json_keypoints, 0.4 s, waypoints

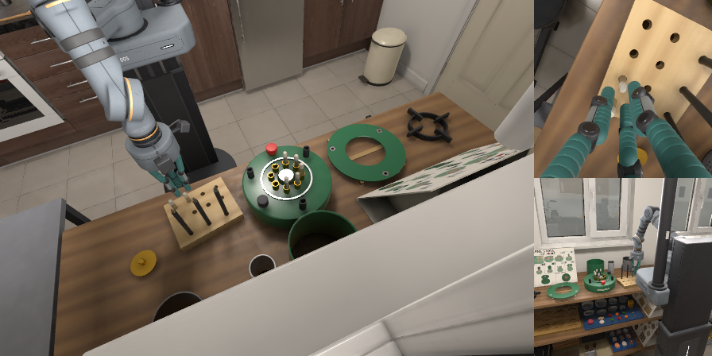R 536 1 104, 1 0 -100, 28 96 0, 21. Base. Camera 1011 122 687, -56 15 -82, 38 92 -9
{"arm": {"points": [535.4, 1.0, 223.6, 530.7, -18.7, 103.5, 542.2, 20.7, 103.6]}, "base": [0.0, 0.0, 0.000]}

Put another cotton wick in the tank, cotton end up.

{"arm": {"points": [535.3, 0.0, 183.3, 530.5, -19.8, 63.3, 542.0, 19.5, 63.4]}, "base": [0.0, -0.2, 0.000]}
